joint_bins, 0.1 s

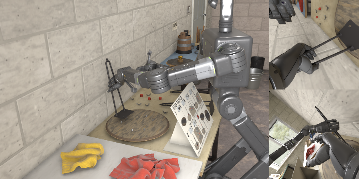R joints 8 29 9 96 117 -78 15, 392 -202 298, -35 94 1, 93 35 4, 88, tips 15 -5 124, 21 98 125, 4 98 125, -13 99 121, -28 97 106. L joints 75 3 -89 61 79 -27 -72, 609 -160 214, 75 -19 -63, 32 94 10, 20, tips 16 -26 122, 21 -65 123, 4 -58 121, -12 -65 122, -27 -64 109. Torso joints 330. Base. Camera 381 1360 818, 5 -93 -37, -100 -4 -4

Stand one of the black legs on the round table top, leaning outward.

128 128 128 128 128 128 128 233 128 128 128 128 128 128 128 128 128 128 128 128 128 128 128 128 128 126 129 120 129 138 15 128 128 128 128 128 128 128 128 128 128 128 128 128 128 128 128 128 128 128
